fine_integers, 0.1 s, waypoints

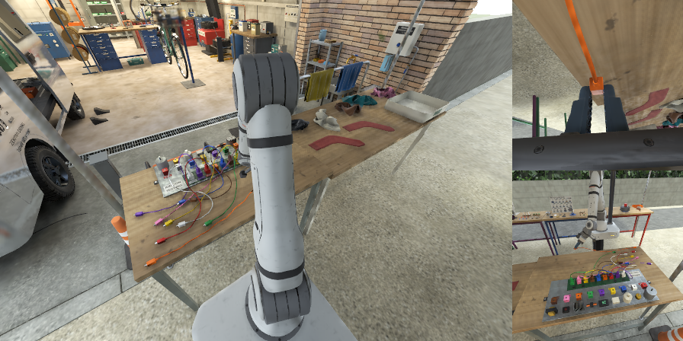R 438 -290 116, -1 -63 -78, 98 -17 13, 12. Base. Camera -7 106 708, 60 -39 -70, -54 -84 0
43768,-28960,11552,19908,16008,-5741,1244,0,0,0

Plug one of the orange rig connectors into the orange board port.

47952,-26878,16186,22156,15030,-3568,0,-1,-1,1
